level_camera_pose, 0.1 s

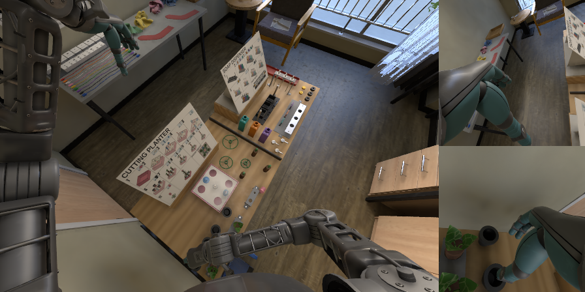R -83 779 -171, 0 100 0, -92 0 -40, 69, tips 15 5 124, 24 88 125, 7 89 125, -10 40 66. L -270 293 421, 0 100 -1, -1 -1 -100, 96, tips 15 12 123, 21 -106 124, 4 -106 125, -13 -107 122. Base. Head -10 66. Camera 894, 0 91 41, 100 0 0
R479695207500600500408500460069t500500500i500500500m500500500r500500500 L432573355500600499499499400096t500500500i500500500m500500500r500500500 B500500500 E500500

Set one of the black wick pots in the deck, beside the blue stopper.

R475699198500600500409500458069 E501500
